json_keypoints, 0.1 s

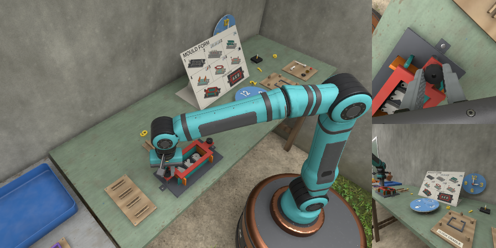R 453 512 78, 0 0 -100, 60 80 0, 27. Camera 16 838 910, 50 -48 -72, -68 -73 1
{"arm": {"points": [453.2, 512.3, 198.2, 439.0, 493.7, 78.2, 467.2, 530.9, 78.2]}}

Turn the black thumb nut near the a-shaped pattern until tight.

{"arm": {"points": [452.8, 513.2, 197.7, 435.5, 507.6, 77.8, 469.7, 518.6, 77.7]}}
